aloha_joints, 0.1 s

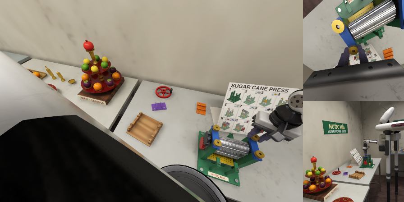R joints 82 91 -80 113 95 -99 -150, 648 -195 206, 0 0 -100, -2 100 0, 26. Torso joints 677. Base. Head 34 49. Camera 235 44 666, 54 37 -75, 57 -82 0
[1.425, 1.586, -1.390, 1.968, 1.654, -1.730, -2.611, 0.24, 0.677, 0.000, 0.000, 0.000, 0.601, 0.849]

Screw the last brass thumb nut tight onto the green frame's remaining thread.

[1.425, 1.587, -1.390, 1.968, 1.655, -1.728, -2.480, 0.00, 0.677, 0.000, 0.000, 0.000, 0.601, 0.849]
